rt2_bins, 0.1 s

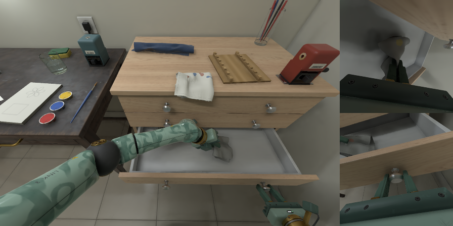R 369 -387 514, 85 0 -53, -1 -100 0, 34. L 537 -219 556, 2 -74 -67, -4 -67 74, 3. Base. Head 0 50. Camera 275 0 1107, 64 0 -77, 0 -100 0

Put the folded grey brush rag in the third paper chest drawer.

0 128 128 128 128 128 128 199 128 131 126 128 129 128 246 128 128 128 128 128
